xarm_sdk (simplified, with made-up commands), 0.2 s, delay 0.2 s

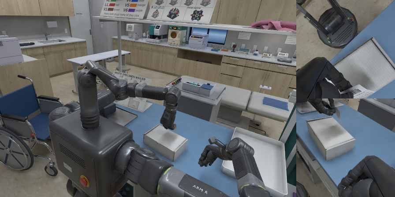R 329 -359 153, -28 32 -90, 86 50 -9, 0, tips 15 41 124, 21 51 126, 4 50 125, -13 51 122, -28 53 110. L 465 -106 202, 67 0 -74, 73 -14 66, 0, tips 15 -38 124, 21 -49 125, 4 -52 124, -13 -48 122, -28 -59 109. Base. Camera -324 -454 788, 75 48 -45, 56 -83 4
right.set_servo_cartesian([328.6, -358.6, 153.5, -174.2, -24.6, 117.5])
right.set_gripper_position(0)
right.move_thumb(14.8, 41.2, 124.1)
right.move_index(21.1, 51.1, 125.9)
right.move_middle(4.1, 49.7, 124.6)
right.move_ring(-12.5, 51.1, 121.7)
right.move_little(-27.5, 53.0, 109.5)
left.set_servo_cartesian([465.4, -106.1, 202.4, 138.2, -5.3, 83.7])
left.set_gripper_position(0)
left.move_thumb(14.7, -37.9, 124.1)
left.move_index(21.1, -49.0, 125.1)
left.move_middle(4.2, -51.8, 124.3)
left.move_ring(-13.0, -47.6, 122.0)
left.move_little(-28.1, -59.4, 108.8)
base.move(0.0, 0.0, 0.0)

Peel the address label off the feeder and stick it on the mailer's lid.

right.set_servo_cartesian([329.1, -362.5, 151.7, -174.2, -24.7, 117.4])
right.move_thumb(15.5, 43.8, 123.3)
right.move_index(20.7, 47.7, 124.5)
right.move_middle(4.1, 49.4, 124.3)
right.move_little(-27.5, 53.8, 109.5)
left.set_servo_cartesian([465.5, -110.3, 201.6, 138.3, -5.4, 83.7])
left.move_thumb(14.8, -43.1, 122.8)
left.move_index(20.7, -50.0, 125.0)
left.move_middle(4.3, -50.3, 123.6)
left.move_ring(-13.0, -47.4, 121.9)
left.move_little(-27.5, -59.3, 108.8)
base.move(0.0, 0.4, 0.0)
